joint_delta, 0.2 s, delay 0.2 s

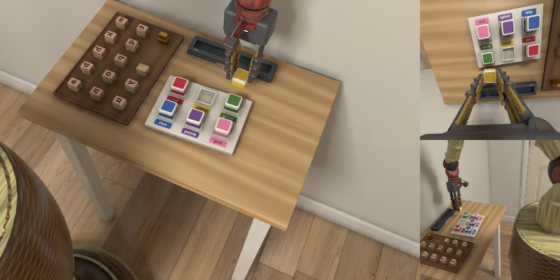R joints 30 41 31 73 0 34 -23, 595 -322 95, 1 -1 -100, 11 99 0, 32. Torso joints 364. Base. Camera -11 -442 849, 48 14 -87, 35 -94 4

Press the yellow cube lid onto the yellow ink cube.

R468439547584501437469488 B500500500
